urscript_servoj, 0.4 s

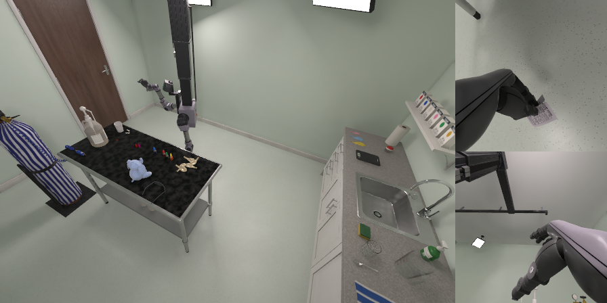R joints 59 22 108 117 -47 0, 486 -127 1255, -10 99 2, 26 1 97, 96, tips 15 -12 123, 26 105 124, 5 106 125, -16 106 122, -40 102 103. L joints -14 6 31 17 -20 106, 56 325 148, 28 -52 -81, 43 -68 59, 0, tips 13 -38 126, 21 -50 125, 5 -49 126, -11 -47 122, -28 -49 110. Torso joints 187. Base. Camera -309 1958 2150, -8 -74 -67, -100 4 6
servoj([1.0321, 0.3824, 1.8817, 2.0432, -0.8205, -0.0006]) # right
rq_move(0) # right
set_thumb([0.015, -0.012, 0.123]) # right
set_index([0.026, 0.105, 0.124]) # right
set_middle([0.005, 0.106, 0.125]) # right
set_ring([-0.016, 0.106, 0.122]) # right
set_little([-0.040, 0.102, 0.103]) # right
servoj([-0.2449, 0.0998, 0.5415, 0.2934, -0.3442, 1.8562]) # left
rq_move(255) # left
set_thumb([0.013, -0.038, 0.126]) # left
set_index([0.021, -0.050, 0.125]) # left
set_middle([0.005, -0.049, 0.126]) # left
set_ring([-0.011, -0.047, 0.122]) # left
set_little([-0.028, -0.049, 0.110]) # left
set_torso([0.187])
set_base([0.000, 0.000, 0.0000])

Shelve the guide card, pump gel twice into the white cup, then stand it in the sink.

servoj([1.0302, 0.3815, 1.8834, 2.0426, -0.8198, -0.0010]) # right
servoj([-0.3609, 0.1553, 0.8020, 0.2753, -0.4648, 1.8411]) # left
set_thumb([0.017, -0.063, 0.117]) # left
set_index([0.020, -0.039, 0.121]) # left
set_middle([0.005, -0.042, 0.122]) # left
set_little([-0.029, -0.049, 0.110]) # left
